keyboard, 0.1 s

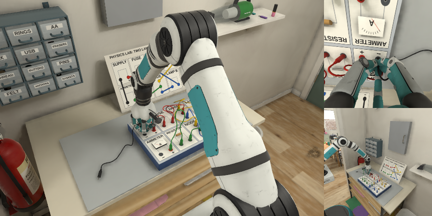R -68 724 742, -1 100 0, -97 -1 26, 4, tips 0 -9 145, 10 -3 146, 5 9 146, -6 9 146, -13 -4 148. Base. Camera 811, 1 63 77, 100 -1 0

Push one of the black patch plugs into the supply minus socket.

> a1 f1 w1 z18 thumb 0 -2 -1 index 1 0 -1 middle 0 0 -1 little -2 -1 0
